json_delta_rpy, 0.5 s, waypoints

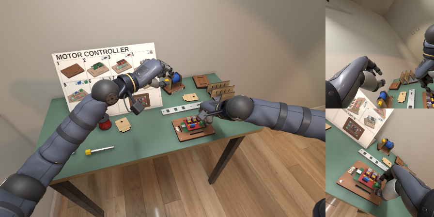R 493 -280 57, 6 2 -100, 100 3 6, 7, tips 15 31 124, 15 62 125, 7 45 63, -10 42 56, -22 42 51. L 563 -146 242, 35 -68 -65, -29 57 -76, 5, tips 15 -32 124, 15 -62 126, 6 -44 74, -10 -40 66, -21 -39 60. Base. Head -14 46. Camera 129 -19 558, 68 -16 -71, -23 -97 0

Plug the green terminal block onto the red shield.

{"right": {"position": {"x": -9.6, "y": -0.2, "z": 11.7}, "grip": 0.08, "thumb": {"thumb_x": 0.1, "thumb_y": -0.7, "thumb_z": 0.0}, "index": {"index_x": -0.1, "index_y": 0.2, "index_z": 0.0}, "middle": {"middle_x": -0.9, "middle_y": -1.4, "middle_z": 10.4}, "ring": {"ring_x": 0.1, "ring_y": -1.2, "ring_z": 6.6}, "little": {"little_x": 0.4, "little_y": -1.8, "little_z": 5.7}}, "left": {"position": {"x": 0.0, "y": 0.1, "z": 0.0}, "grip": 0.06, "thumb": {"thumb_x": -0.1, "thumb_y": 0.1, "thumb_z": 0.0}, "index": {"index_x": -0.1, "index_y": 0.2, "index_z": -0.1}, "middle": {"middle_x": -0.1, "middle_y": 0.8, "middle_z": -0.1}, "ring": {"ring_x": 0.0, "ring_y": 0.0, "ring_z": 0.2}, "little": {"little_x": 0.2, "little_y": -0.1, "little_z": 0.1}}}
